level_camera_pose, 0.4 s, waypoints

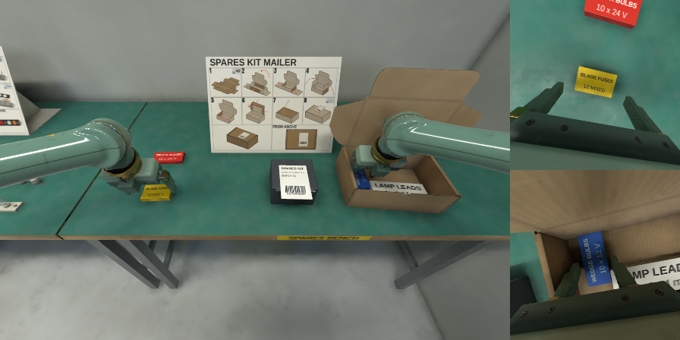R 319 462 421, 3 94 34, 100 0 -9, 55. L -282 449 349, -2 97 25, 100 0 6, 110. Base. Head 0 47. Camera 1300, 0 73 68, 100 0 0
R580616355503594534600500491055 L430612337498597525600500506110 B500500500 E500500

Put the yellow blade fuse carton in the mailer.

R580606353503594534600500491055 L429620342498597525600500506070
